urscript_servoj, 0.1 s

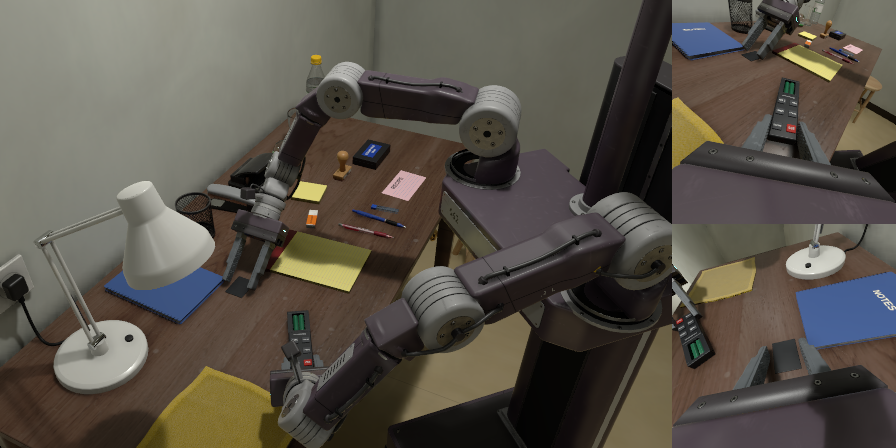R joints 38 80 74 76 53 33, 543 -306 19, 55 55 -63, 71 -71 0, 51. L joints -2 94 45 59 73 43, 484 -45 18, -20 -82 -54, -97 24 0, 43. Torso joints 672. Camera 679 677 918, -27 -75 -61, -94 33 1
servoj([0.6593, 1.3918, 1.2958, 1.3295, 0.9183, 0.5813]) # right
rq_move(137) # right
servoj([-0.0383, 1.6361, 0.7800, 1.0382, 1.2720, 0.7498]) # left
rq_move(155) # left
set_torso([0.672])

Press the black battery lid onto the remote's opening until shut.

servoj([0.6559, 1.4056, 1.2837, 1.3356, 0.9148, 0.5782]) # right
servoj([-0.0384, 1.6372, 0.7776, 1.0373, 1.2723, 0.7523]) # left
rq_move(169) # left
